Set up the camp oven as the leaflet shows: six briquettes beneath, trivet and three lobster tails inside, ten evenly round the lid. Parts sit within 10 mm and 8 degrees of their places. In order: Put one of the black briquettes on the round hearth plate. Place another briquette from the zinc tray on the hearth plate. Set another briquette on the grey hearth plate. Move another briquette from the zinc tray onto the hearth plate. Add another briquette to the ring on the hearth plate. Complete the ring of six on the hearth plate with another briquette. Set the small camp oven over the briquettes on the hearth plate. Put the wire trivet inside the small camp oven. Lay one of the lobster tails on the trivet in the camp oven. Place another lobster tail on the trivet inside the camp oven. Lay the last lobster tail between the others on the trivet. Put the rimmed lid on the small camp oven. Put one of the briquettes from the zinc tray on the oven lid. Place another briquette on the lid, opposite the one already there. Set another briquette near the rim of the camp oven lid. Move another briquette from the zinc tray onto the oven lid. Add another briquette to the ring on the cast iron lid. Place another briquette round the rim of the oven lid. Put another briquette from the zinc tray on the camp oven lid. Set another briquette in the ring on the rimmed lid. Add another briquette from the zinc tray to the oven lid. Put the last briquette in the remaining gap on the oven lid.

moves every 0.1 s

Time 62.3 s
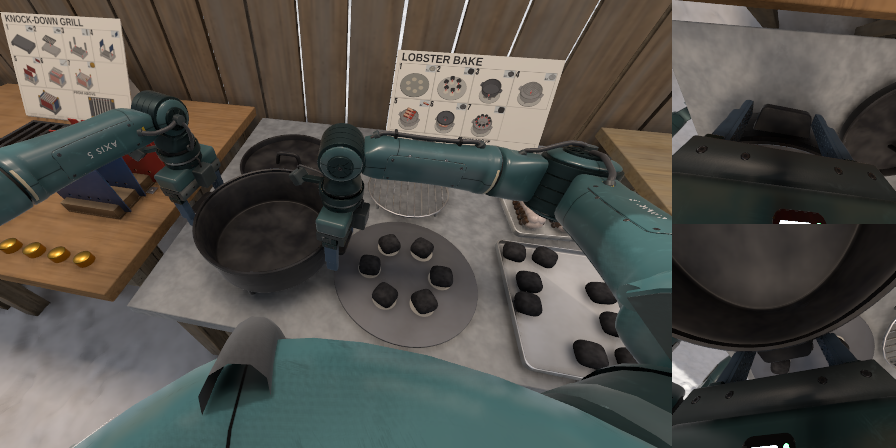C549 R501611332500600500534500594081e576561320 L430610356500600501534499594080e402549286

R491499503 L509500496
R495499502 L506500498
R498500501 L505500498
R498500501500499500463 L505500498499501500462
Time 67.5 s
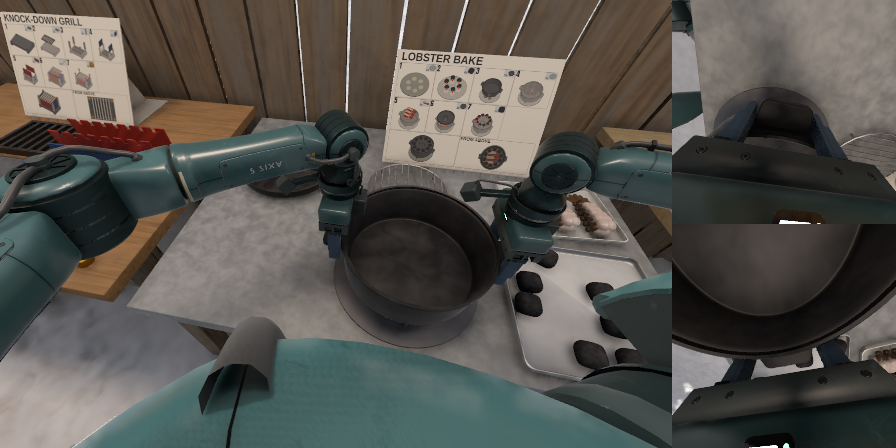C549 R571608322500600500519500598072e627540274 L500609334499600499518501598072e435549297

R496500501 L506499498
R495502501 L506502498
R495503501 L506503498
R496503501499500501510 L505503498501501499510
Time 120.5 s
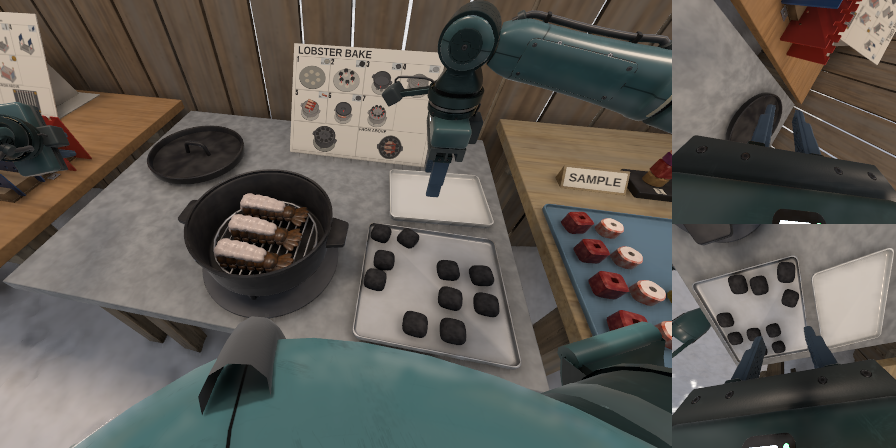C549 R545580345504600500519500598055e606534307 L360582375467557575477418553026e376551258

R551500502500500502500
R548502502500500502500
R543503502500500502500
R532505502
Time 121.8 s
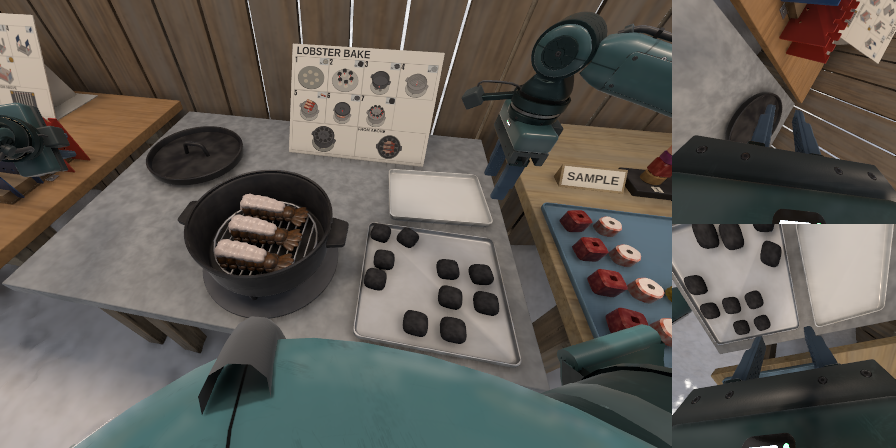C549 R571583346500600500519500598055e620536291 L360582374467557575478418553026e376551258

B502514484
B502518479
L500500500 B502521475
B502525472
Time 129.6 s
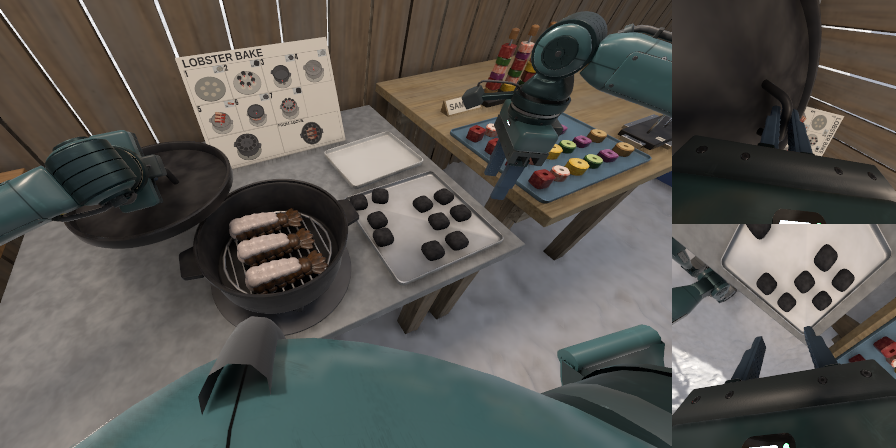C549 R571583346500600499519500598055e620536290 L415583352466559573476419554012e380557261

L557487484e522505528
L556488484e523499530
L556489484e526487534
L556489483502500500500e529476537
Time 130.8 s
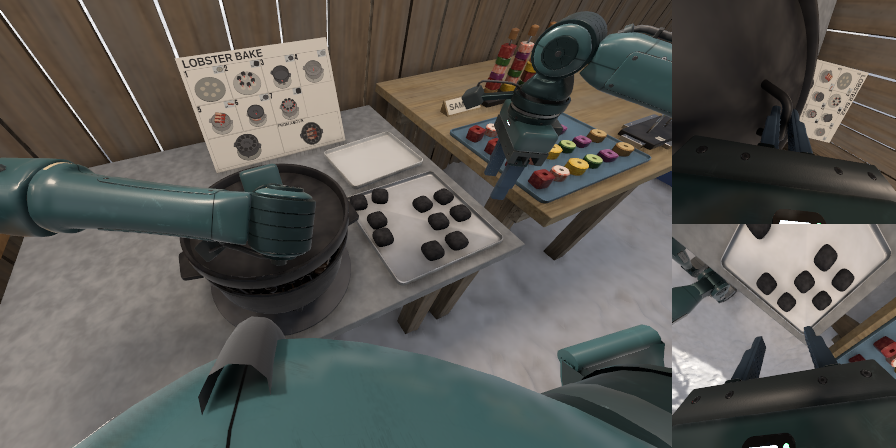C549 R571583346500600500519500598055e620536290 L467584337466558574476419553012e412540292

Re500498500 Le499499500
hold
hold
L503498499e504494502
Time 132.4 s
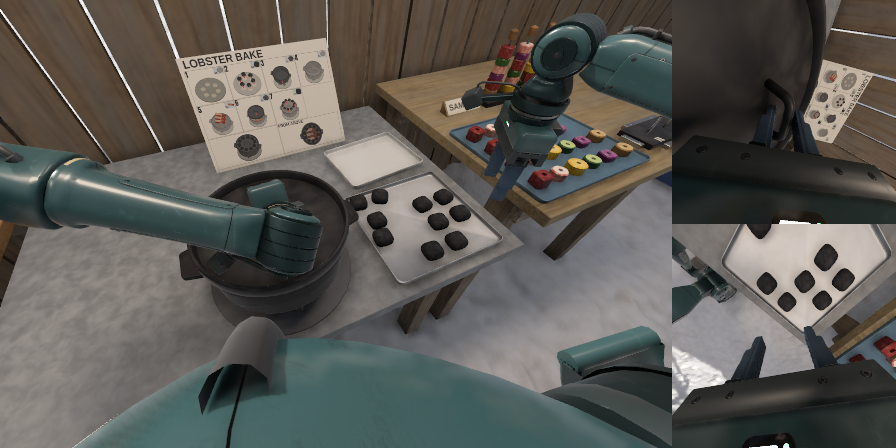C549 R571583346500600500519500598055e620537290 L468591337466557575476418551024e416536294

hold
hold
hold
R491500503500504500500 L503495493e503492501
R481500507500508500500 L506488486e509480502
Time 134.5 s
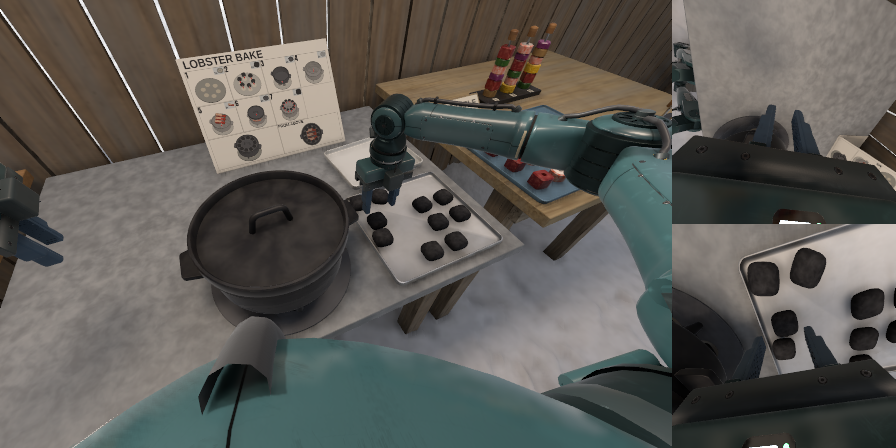C549 R524616365500600500592500539055e584550320 L399579305493598517459482589024e367527233

R500511500e498501501 L451503482487500495500
R500503500 L456506484488500496500
L468509488491500497500e500501494
L480510493494500498500
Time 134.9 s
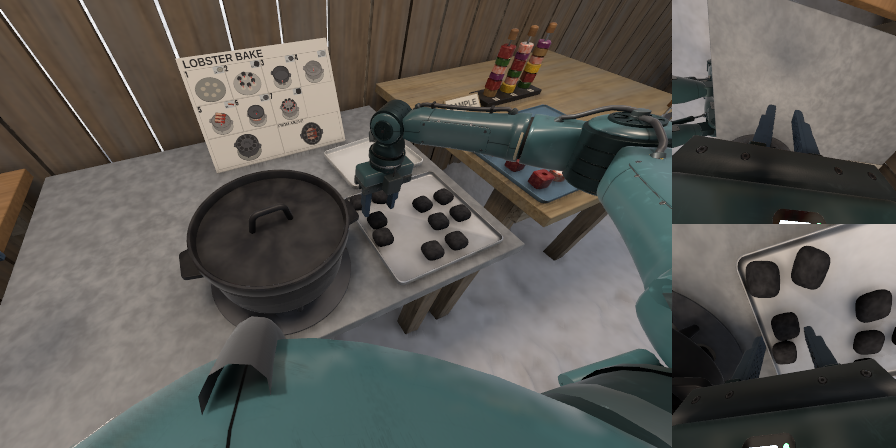C549 R524617365500600500592500540055e584549320 L383582299500600502458498591024e366529226

L490506497
L497503499499500500500
hold
hold
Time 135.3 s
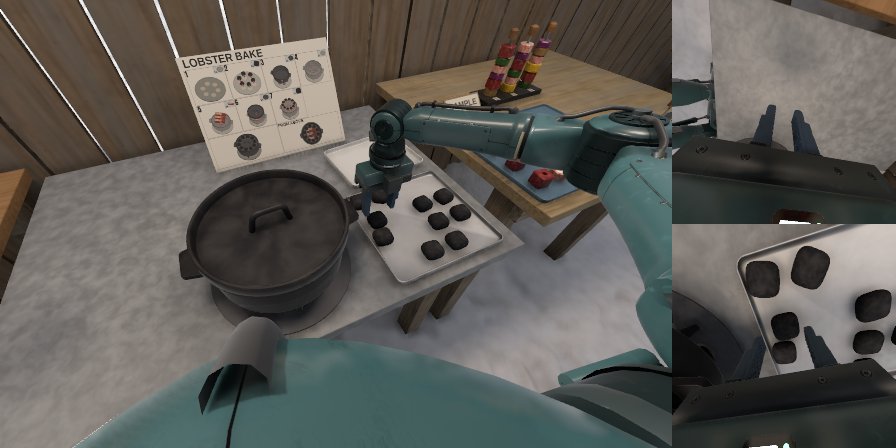C549 R524617365500600500592501540055e584549320 L382583299500600500458500591024e366529226

hold
hold
R501507502
R501514504
R501521504500499500500
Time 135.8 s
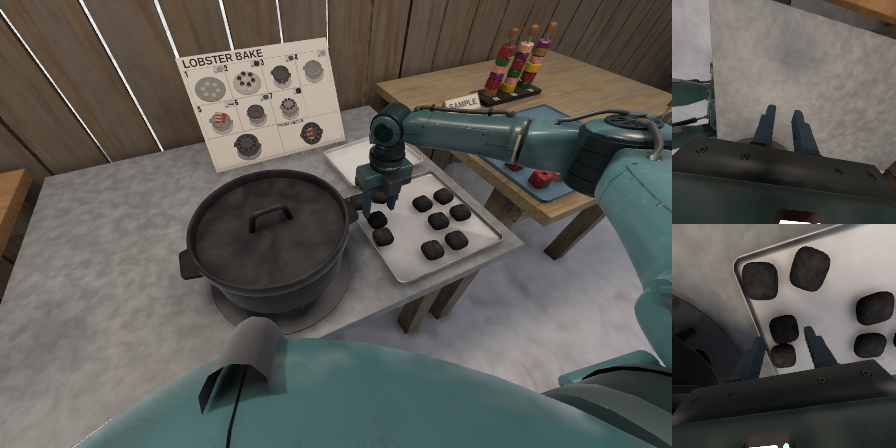C549 R525620366500600500592500539055e583551320 L382583299500600500458500591024e366529226

R500522502
R500520500
R500515501
R500509500
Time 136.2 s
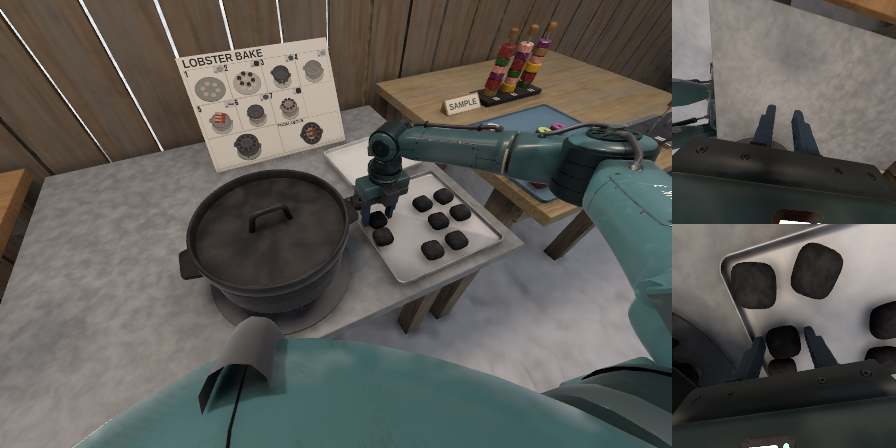C549 R525628366500600500592500540055e581555320 L382583299500600500458500591024e366529226

hold
hold
R500500500500500500478
hold
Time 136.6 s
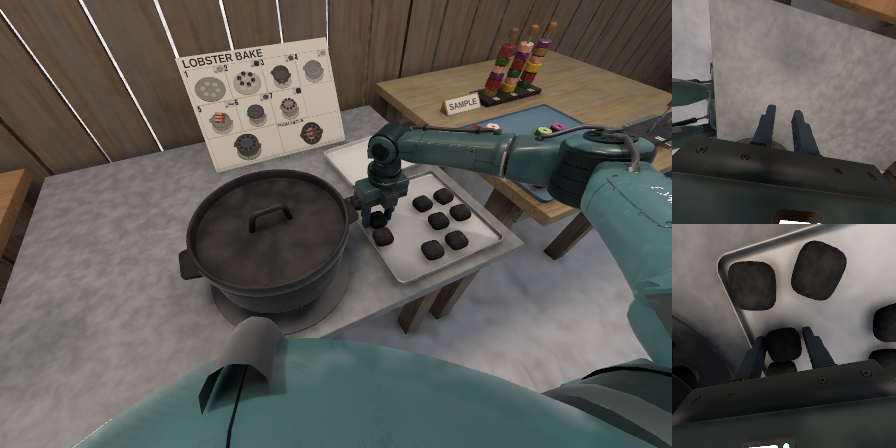C549 R525629366500600500591500540051e581555320 L382583299500600500458500591024e366529226

hold
hold
hold
hold
R500489500
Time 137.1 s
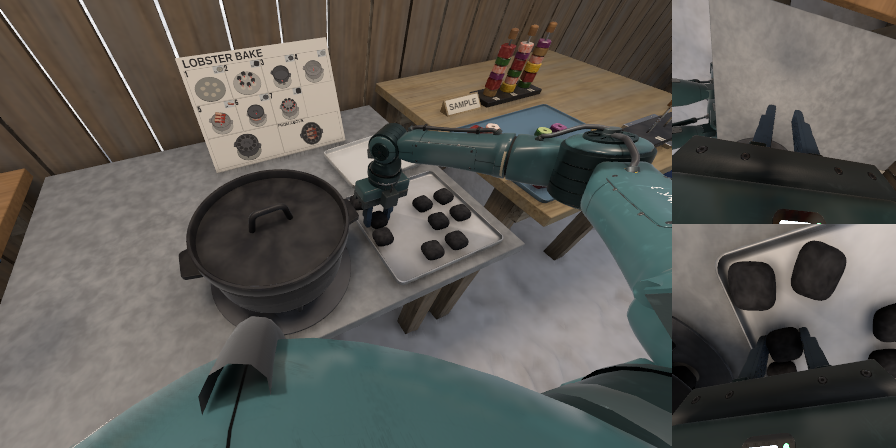C549 R525629366500600500591500540043e581555320 L382583299500600500458500591024e366529226

R500477500
R500464501e505481502
R499456500
R495449500
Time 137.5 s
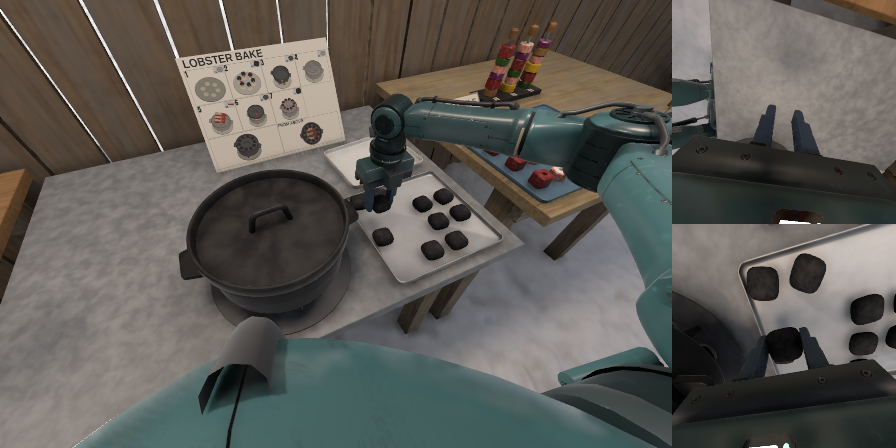C549 R524613366500600500591500540043e583549320 L382583299500600500458500591024e366529226

R491447499
R485449498
R477451497500499499500
R467457496e475479510
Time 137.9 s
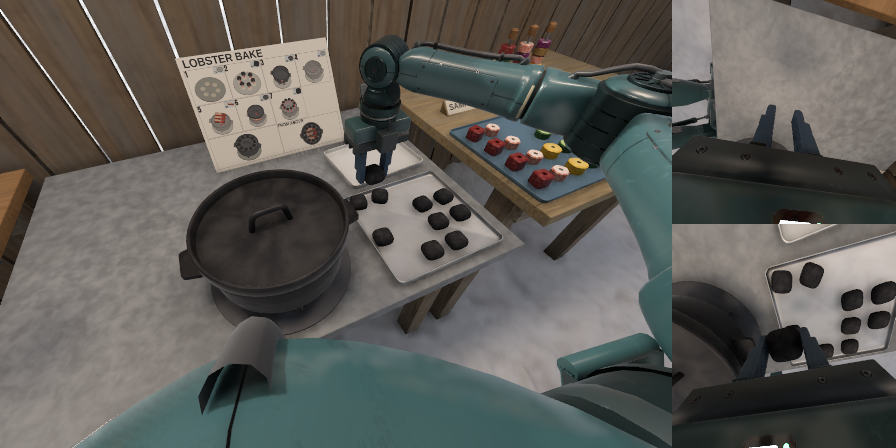C549 R517591365500600500591500541043e580540322 L382583299500600500458500591024e366529226

R460464495e469481509
R453475494e464486508
R449484493
R447492493500499500500
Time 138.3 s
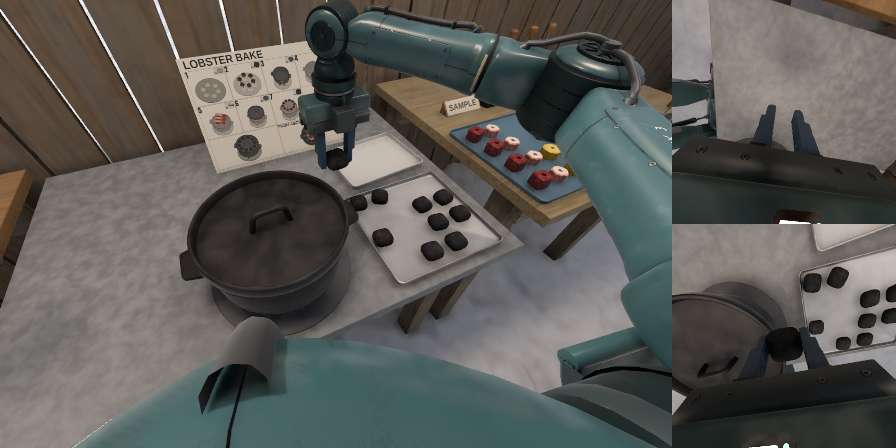C549 R497582362500600499591500541043e564535326 L382584299500600500458500591024e366529226

R445497492
R445500492
R446500493
R448501493501499501500e451496492
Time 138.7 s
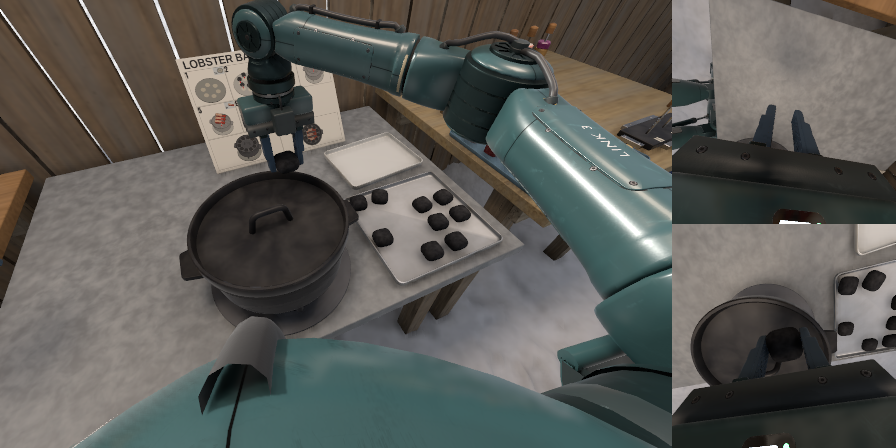C549 R473582359500600499591500542043e542534326 L382584299500600500458500591024e366529226

R454503494
R465505496
R477506497
R489505499
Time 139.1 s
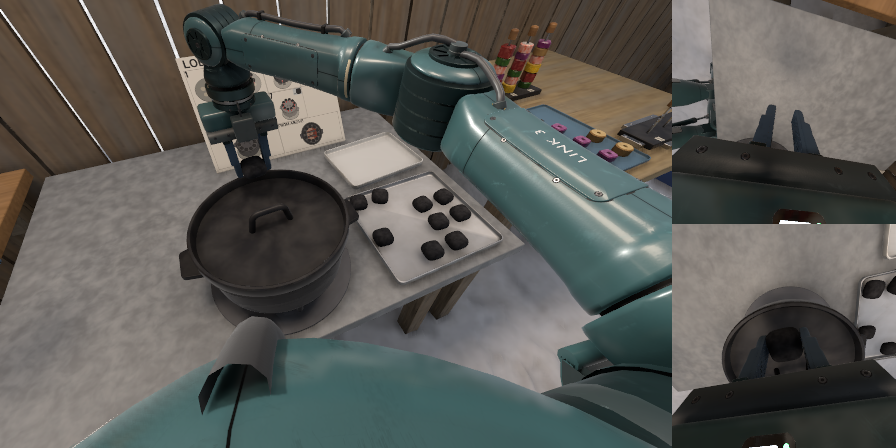C549 R460584357500600500590500543043e527534322 L382583299500600500458500591024e366529226

hold
R500500500
hold
R500501500
R499507500
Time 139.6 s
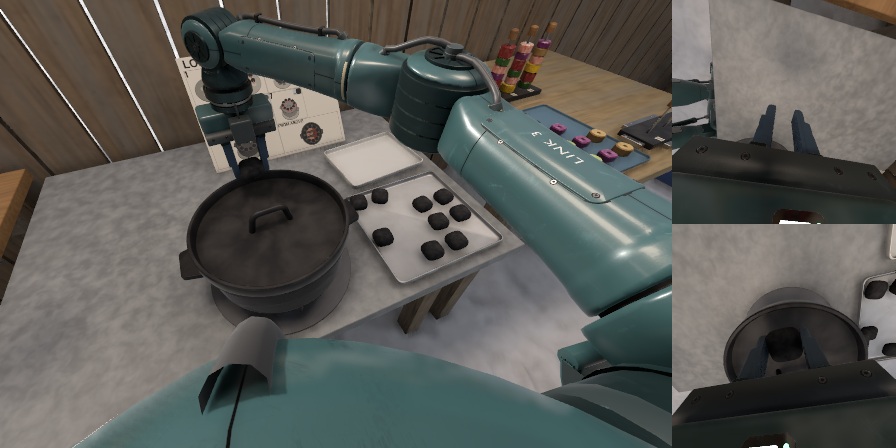C549 R460584357500600500590500543043e526534322 L382583299500600500458500591024e366529226

R499515500
R499520500
R499521500
R499517500
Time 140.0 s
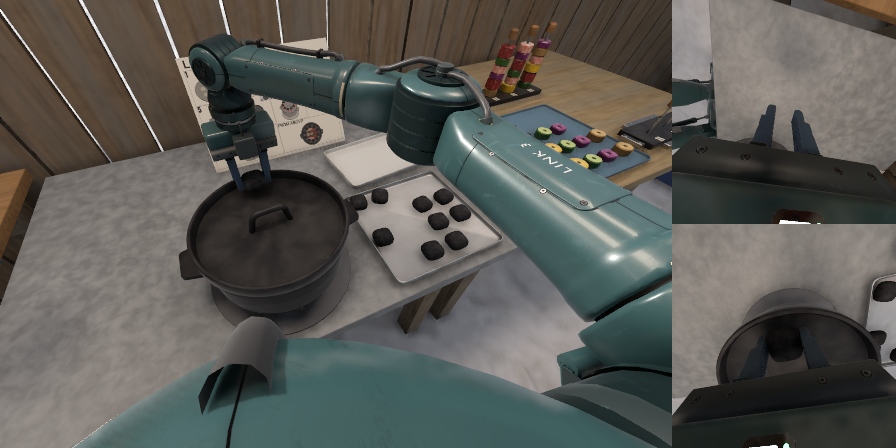C549 R459592357500600500590500543043e525538322 L382583299500600500458500591024e366529226

R500512500
R501507500
R501504500500500500510
R500501500500500500508
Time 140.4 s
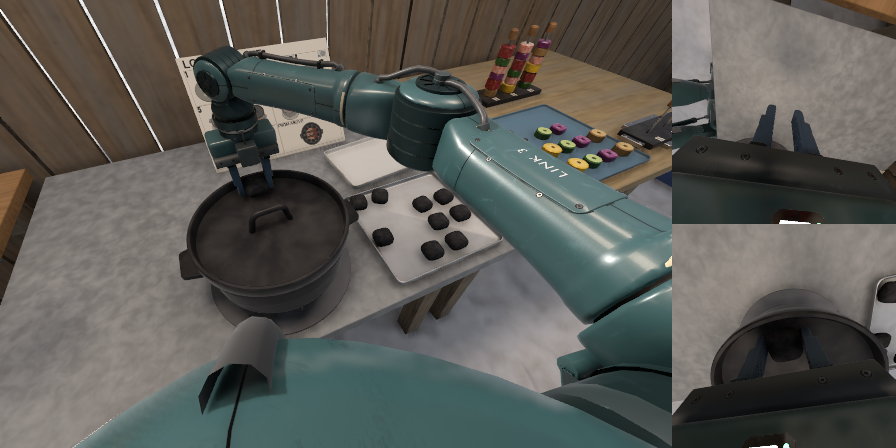C549 R459595357500600500590500543050e526540322 L382583299500600500458500591024e366529226

hold
hold
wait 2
R500489500
R502479500
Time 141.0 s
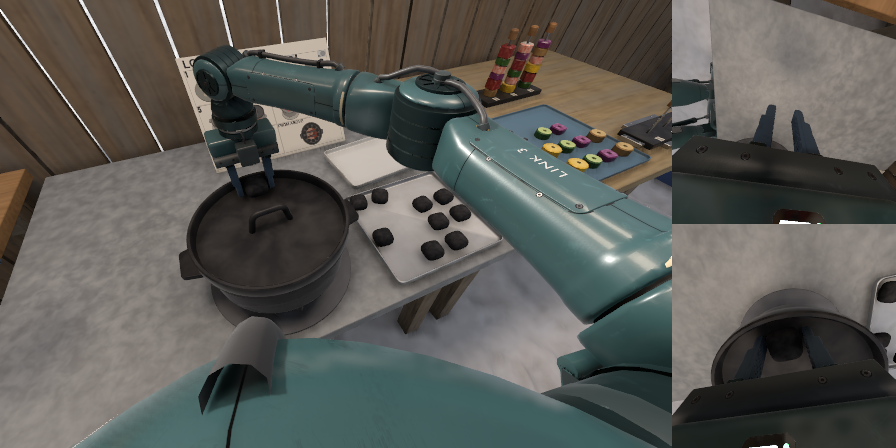C549 R459594357500600500590500543051e526540322 L382583299500600500458500591024e366529226

R511471498e515484505
R524471496500501500500e528482510
R539479495
R550491493499501500503 L500500500
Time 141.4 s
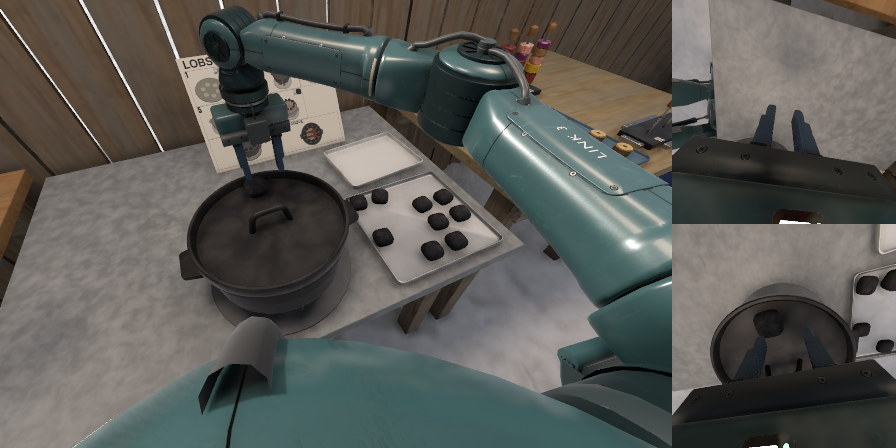C549 R469583356500600501591500542051e537534325 L382583299500600500458500591024e366529226

R555497492499502500500
R556500491
R556501490e556499498
R555501491499501499500e555499493
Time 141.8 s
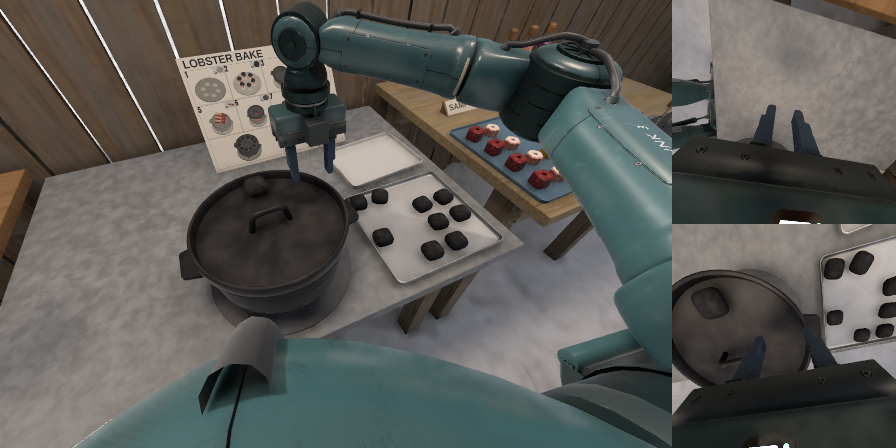C549 R492582352499600500591500541054e562534326 L382583299500600500458500591024e366529226

R556501491499502500500
R556501491
R555503492500501499500
R555506492500501499503
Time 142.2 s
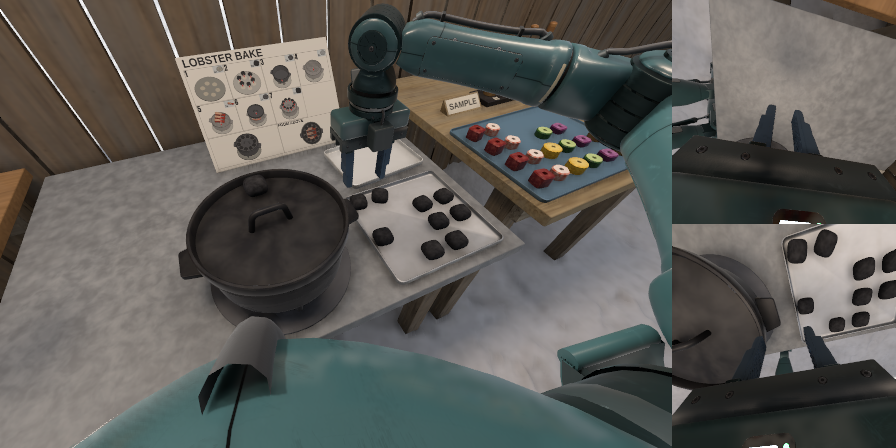C549 R515582349500600501592500539054e585535321 L382583299500600500458500591024e366529226

R554511492499502500500
R552515492e543505473
R550521492e539505471
R546528492500501499500e534507471
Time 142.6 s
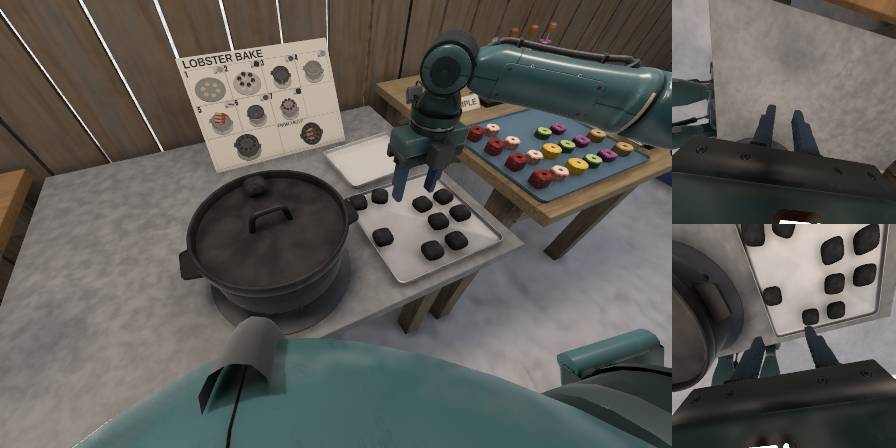C549 R537588345499600500593501537057e604538309 L382583299500600500458500591024e366529226

R540537493500502499500
R531543495
R522546496500501500500
R514545497500501500500
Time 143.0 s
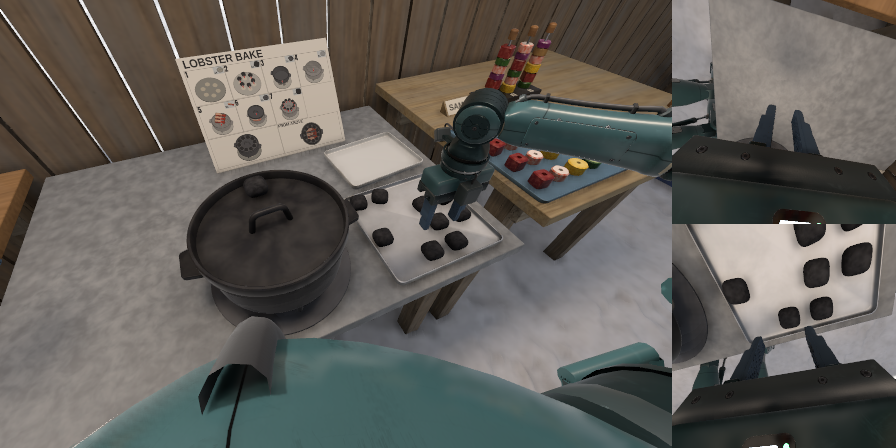C549 R552606343500600500594500535057e613543300 L382583299500600500458500591024e366529226

R507535499500501500500
R503524500
R500512500
R500504500
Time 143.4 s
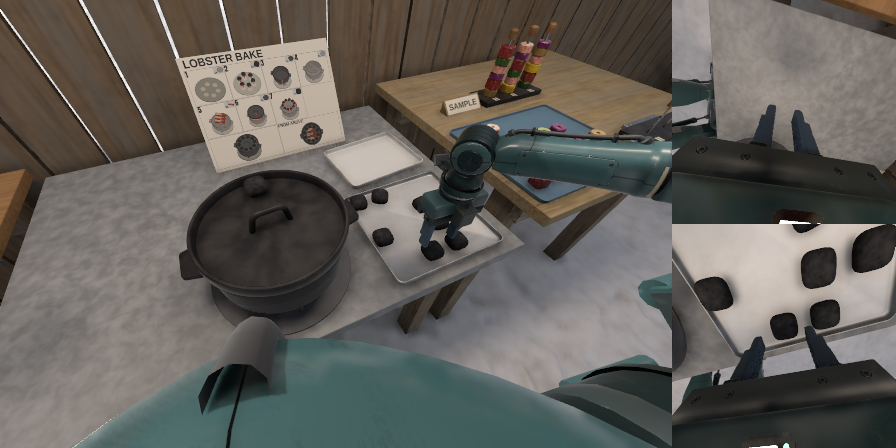C549 R554617343500600500594500534057e613546299 L382583299500600500458500591024e366529226

hold
R500500500
R500501500
R500507499
R501514497500501500500
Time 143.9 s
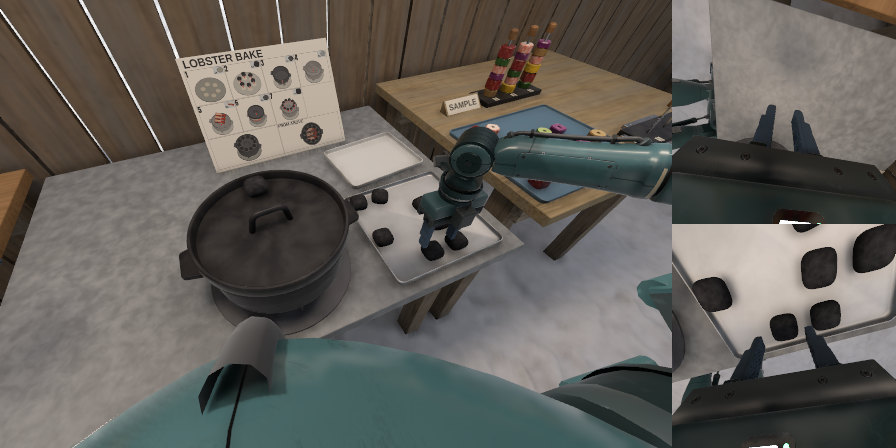C549 R554619343500600500594500534057e613547299 L382583299500600500458500591024e366529226

R501520497
R501523499
R500521500
R500516500e497502503
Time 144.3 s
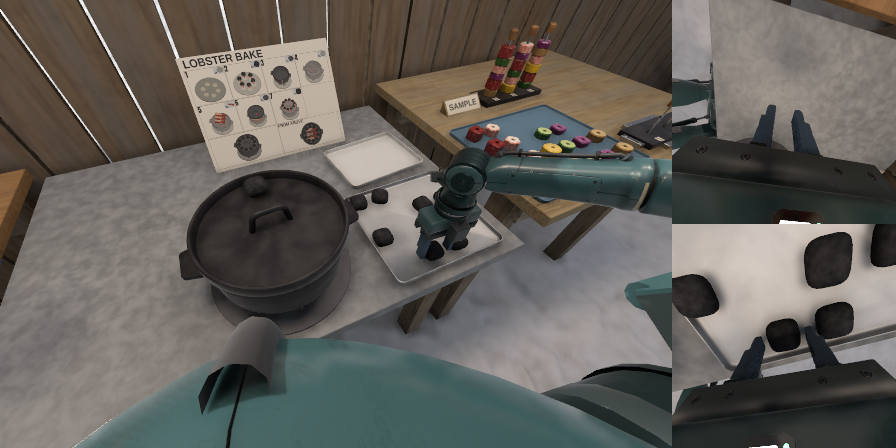C549 R554628342500600500594500533057e612550300 L382583299500600500458500591024e366529226

R501508500
R500502500
hold
R500500500500500500476
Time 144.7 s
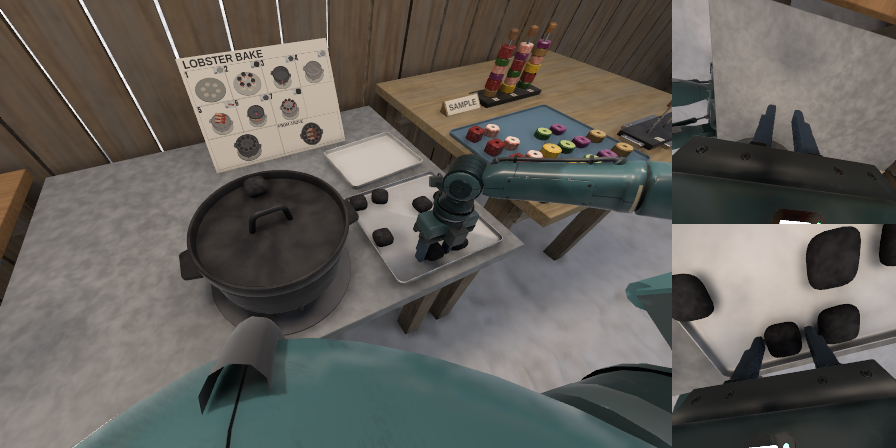C549 R554630342500600500594500533057e611550300 L382583299500600500458500591024e366529226

R500500500
hold
hold
hold
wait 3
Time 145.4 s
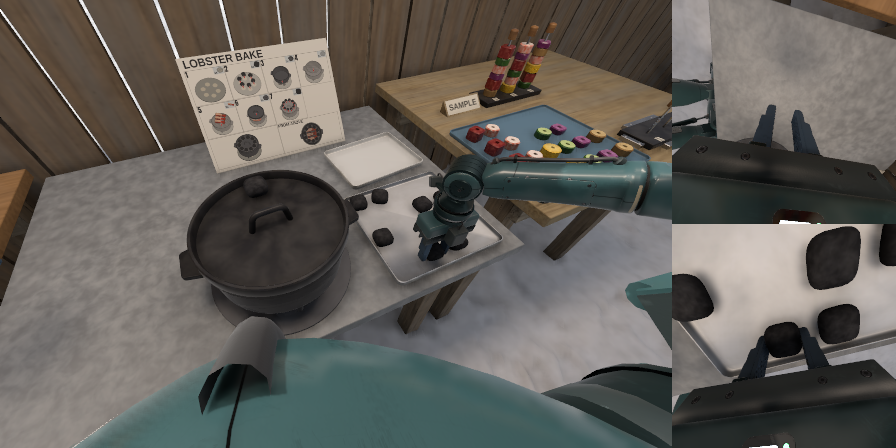C549 R554630342500600500594500533043e611550300 L382583299500600500458500591024e366529226

R500490500
R499478500
R498465500
R496456499
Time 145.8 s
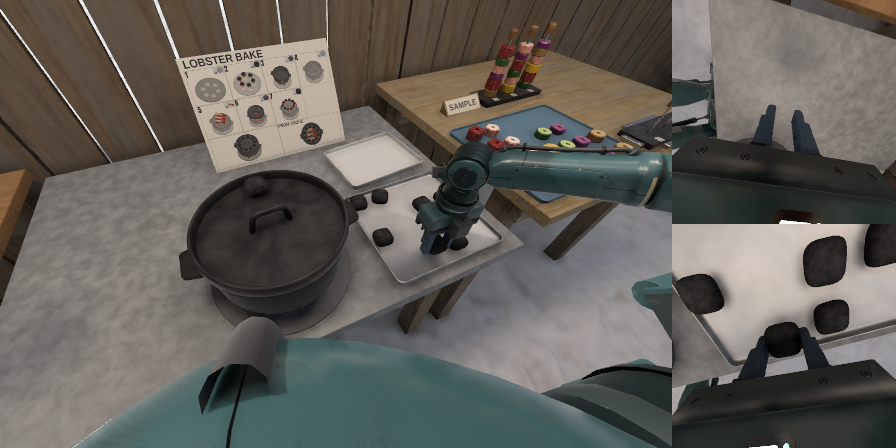C549 R554621342500600500594500533043e613547299 L382583299500600500458500591024e366529226

R492451497499499500500
R487449495499498500500
R481450492500498500500
R476454490500498500500e491485512
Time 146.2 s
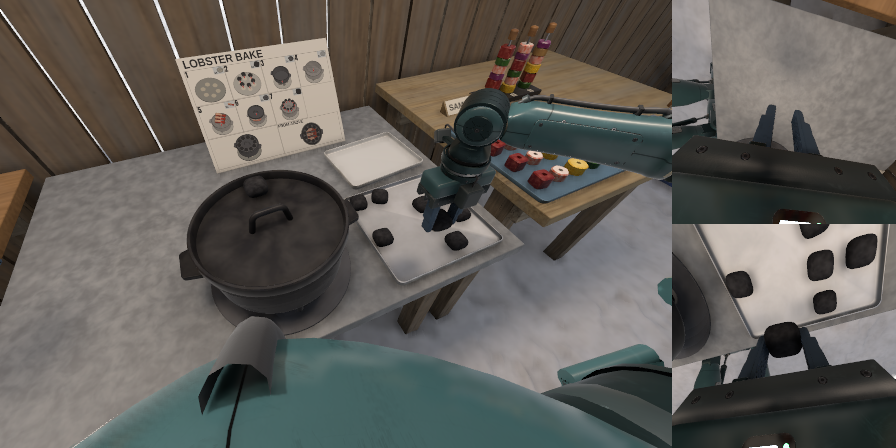C549 R548600339500600500594500535043e612542300 L382583299500600500458500591024e366529226

R469459488
R464465485500499499500
R457473482500498500500
R454481480
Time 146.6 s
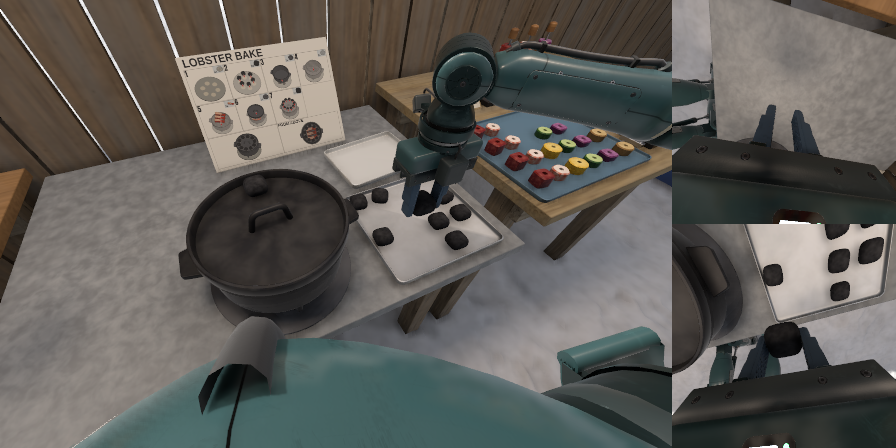C549 R533584333500600500593500537043e604536309 L382583299500600500458500591024e366529226

R452489480499498500500
R450495479500498500500
R450498480e457493523
R450499479500499501500
